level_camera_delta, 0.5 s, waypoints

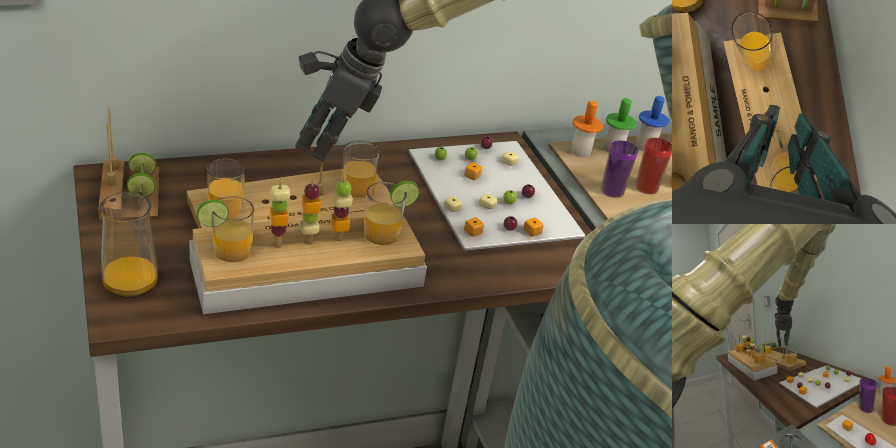R 28 833 1349, -37 93 6, 17 0 99, 24. Base. Camera 955, 4 59 80, 100 -7 0

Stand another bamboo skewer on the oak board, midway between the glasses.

R490470500500500500500 B501500500
